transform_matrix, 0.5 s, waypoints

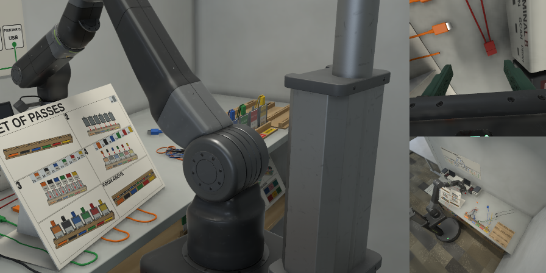R 647 38 978, 3 5 -100, 100 9 4, 84. Base. Camera -491 587 1413, 68 -66 -31, -70 -72 0
matrix: -0.091 0.995 0.032 0.647 0.995 0.090 0.047 0.038 0.044 0.036 -0.998 0.978; gripper: 0.084
base: 0.000 0.000 0.000

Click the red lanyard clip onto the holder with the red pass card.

matrix: -0.264 0.964 0.022 0.652 0.961 0.265 -0.086 0.051 -0.088 -0.001 -0.996 0.934
